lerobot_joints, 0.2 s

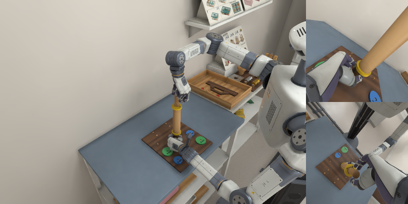R joints 105 33 -93 91 114 -96 -95, 526 -144 363, 40 -19 -90, -81 39 -44, 37, tips 16 21 124, 24 73 125, 6 73 126, -10 40 66, -22 39 59. L joints 25 13 -56 78 55 -13 48, 532 -138 67, -6 -92 -38, -100 7 0, 11, tips 15 -27 124, 16 -60 125, 7 -45 63, -10 -42 56, -22 -41 51. Torso joints 857. Base. Camera 480 733 1009, 16 -77 -61, -99 -16 -5
{"right_j1.pos": 105.0, "right_j2.pos": 33.4, "right_j3.pos": -93.1, "right_j4.pos": 91.3, "right_j5.pos": 113.6, "right_j6.pos": -95.7, "right_j7.pos": -95.1, "right_grip.pos": 39, "right_thumb_x.pos": 15.5, "right_thumb_y.pos": 21.0, "right_thumb_z.pos": 124.2, "right_index_x.pos": 24.0, "right_index_y.pos": 72.8, "right_index_z.pos": 125.2, "right_middle_x.pos": 6.3, "right_middle_y.pos": 73.2, "right_middle_z.pos": 125.5, "right_ring_x.pos": -9.8, "right_ring_y.pos": 40.5, "right_ring_z.pos": 66.3, "right_little_x.pos": -21.5, "right_little_y.pos": 39.3, "right_little_z.pos": 59.2, "left_j1.pos": 25.4, "left_j2.pos": 13.0, "left_j3.pos": -56.2, "left_j4.pos": 78.3, "left_j5.pos": 54.9, "left_j6.pos": -12.6, "left_j7.pos": 48.2, "left_grip.pos": 11, "left_thumb_x.pos": 15.3, "left_thumb_y.pos": -26.9, "left_thumb_z.pos": 123.9, "left_index_x.pos": 15.6, "left_index_y.pos": -60.5, "left_index_z.pos": 125.1, "left_middle_x.pos": 6.7, "left_middle_y.pos": -44.9, "left_middle_z.pos": 63.1, "left_ring_x.pos": -10.0, "left_ring_y.pos": -42.4, "left_ring_z.pos": 56.1, "left_little_x.pos": -21.6, "left_little_y.pos": -41.5, "left_little_z.pos": 51.3, "t1.pos": 856.9, "forward.pos": 0.0, "left.pos": 0.0, "turn_left.pos": 0.0}

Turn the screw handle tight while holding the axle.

{"right_j1.pos": 104.3, "right_j2.pos": 33.3, "right_j3.pos": -91.9, "right_j4.pos": 92.7, "right_j5.pos": 111.2, "right_j6.pos": -101.6, "right_j7.pos": -125.2, "right_grip.pos": 39, "right_thumb_x.pos": 15.7, "right_thumb_y.pos": 20.7, "right_thumb_z.pos": 124.3, "right_index_x.pos": 24.0, "right_index_y.pos": 73.7, "right_index_z.pos": 125.2, "right_middle_x.pos": 6.2, "right_middle_y.pos": 73.8, "right_middle_z.pos": 125.6, "right_ring_x.pos": -9.8, "right_ring_y.pos": 40.5, "right_ring_z.pos": 66.4, "right_little_x.pos": -21.4, "right_little_y.pos": 39.5, "right_little_z.pos": 58.5, "left_j1.pos": 25.5, "left_j2.pos": 12.9, "left_j3.pos": -56.3, "left_j4.pos": 78.1, "left_j5.pos": 55.0, "left_j6.pos": -12.4, "left_j7.pos": 48.2, "left_grip.pos": 0, "left_thumb_x.pos": 20.7, "left_thumb_y.pos": -63.0, "left_thumb_z.pos": 108.8, "left_index_x.pos": 22.5, "left_index_y.pos": -26.4, "left_index_z.pos": 107.1, "left_middle_x.pos": 6.6, "left_middle_y.pos": -44.9, "left_middle_z.pos": 63.0, "left_ring_x.pos": -10.1, "left_ring_y.pos": -42.6, "left_ring_z.pos": 55.7, "left_little_x.pos": -21.1, "left_little_y.pos": -41.5, "left_little_z.pos": 51.3, "t1.pos": 857.7, "forward.pos": 0.0, "left.pos": 0.1, "turn_left.pos": 0.0}
